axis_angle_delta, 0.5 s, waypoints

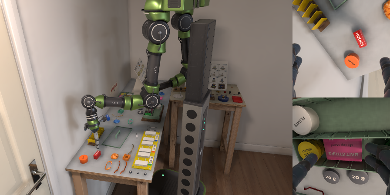R 297 -176 52, 7 -25 -96, -25 93 -26, 79, tips 0 -49 146, 12 47 147, -12 47 147. L 370 467 143, 30 -16 -94, -82 45 -34, 126, tips 0 75 145, 12 -74 147, -12 -74 147. Base. Camera -384 1289 893, 40 -81 -42, -90 -44 -1

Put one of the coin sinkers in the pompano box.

right position: 2.3 1.5 3.3; rotation: 0.95 0.31 0.00 5.5; gripper: 8.0; thumb: 0.0 0.0 0.0; index: 0.0 0.0 0.0; middle: 0.0 0.0 0.0
left position: 0.0 0.0 0.0
base: 0.0 0.0 0.0
